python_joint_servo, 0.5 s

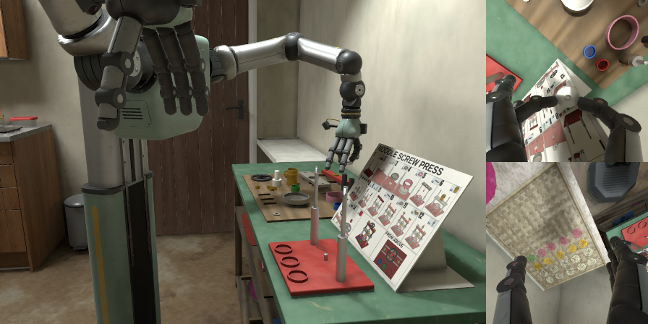R joints 4 139 -11 102 -73 46 13, 376 -545 440, 0 0 -100, 0 100 0, 126, tips 0 -75 145, 23 74 147, 0 74 147, -23 74 147. L joints 111 46 -119 98 -74 12 25, 544 299 203, 0 1 -100, 44 90 1, 27, tips 0 24 129, 23 -84 142, 0 -21 130, -23 -79 145. Torso joints 750. Base. Camera 599 -892 469, -32 92 -22, 94 33 -1
right.servo_j([0.077, 2.419, -0.186, 1.783, -1.274, 0.806, 0.221])
right.gripper.move(0.126)
right.move_thumb(0.000, -0.075, 0.145)
right.move_index(0.023, 0.074, 0.147)
right.move_middle(0.000, 0.074, 0.147)
right.move_ring(-0.023, 0.074, 0.147)
left.servo_j([1.934, 0.800, -2.085, 1.717, -1.291, 0.205, 0.429])
left.gripper.move(0.027)
left.move_thumb(0.000, 0.024, 0.129)
left.move_index(0.023, -0.084, 0.142)
left.move_middle(0.000, -0.021, 0.130)
left.move_ring(-0.023, -0.079, 0.145)
torso.move(0.750)
base.move(0.000, 0.000, 0.000)

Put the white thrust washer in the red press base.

right.servo_j([0.079, 2.418, -0.187, 1.785, -1.273, 0.805, 0.222])
left.servo_j([2.077, 0.541, -2.079, 1.796, -1.249, 0.367, 1.414])
left.gripper.move(0.012)
left.move_thumb(0.000, 0.020, 0.127)
left.move_index(0.023, -0.079, 0.145)
left.move_middle(0.000, -0.014, 0.128)
